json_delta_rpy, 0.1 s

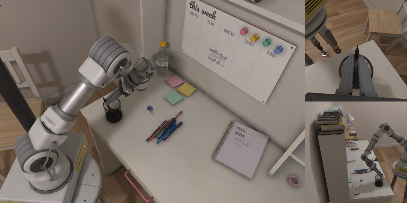R 139 372 121, -71 -19 -68, -25 97 -1, 9. Camera 390 -339 945, -4 66 -75, 100 7 0

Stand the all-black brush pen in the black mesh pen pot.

{"arm": {"grip": 0.00}}
